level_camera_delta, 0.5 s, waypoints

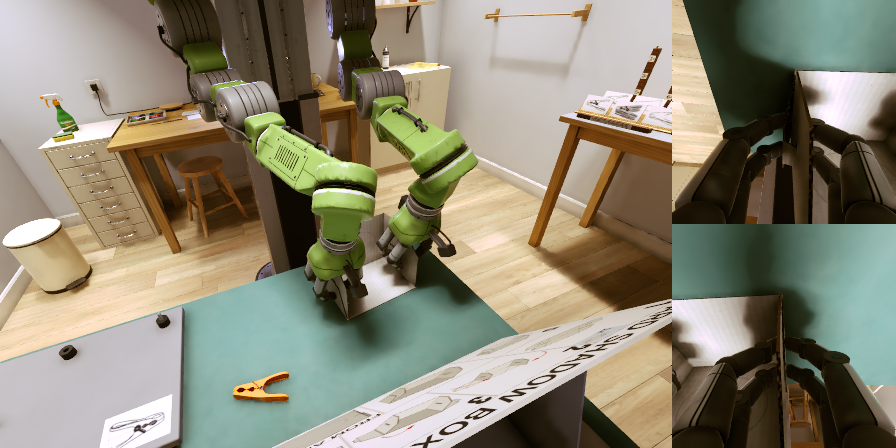R -38 430 424, -14 95 29, -90 0 -44, 0, tips 18 -7 146, 18 6 146, -18 7 146, -18 -7 146. L 107 429 499, -14 95 29, -89 1 -46, 3, tips 18 18 145, 18 -1 145, -18 -3 144, -18 18 145. Base. Camera 467, -4 56 83, 100 7 0

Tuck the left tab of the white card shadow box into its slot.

R502500501500500499500t500520488i500469480m500471482r500531479 L493500497500500500497t500482492i500527482m500524485r500473488 B500500500
